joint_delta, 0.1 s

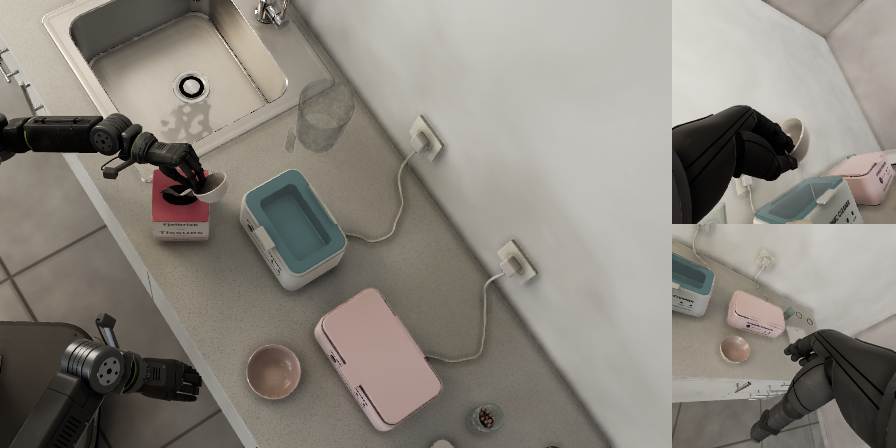R joints 147 37 -116 113 -80 72 -109, 467 -105 373, 0 0 -100, 100 0 0, 81, tips 13 -10 103, 18 89 104, 3 90 105, -11 90 102, -24 88 86. L joints -10 43 20 124 86 -25 -12, 500 297 236, 70 -54 -47, -57 -3 -82, 0, tips 13 -34 104, 20 -44 104, 5 -43 105, -9 -36 47, -18 -35 43. Torso joints 838. Camera 532 -325 1793, 15 33 -93, 99 -1 16

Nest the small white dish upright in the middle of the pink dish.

R500501500499501500499500 L618457366562197416660500t501465478i495517491m498518488r500500500l500500500
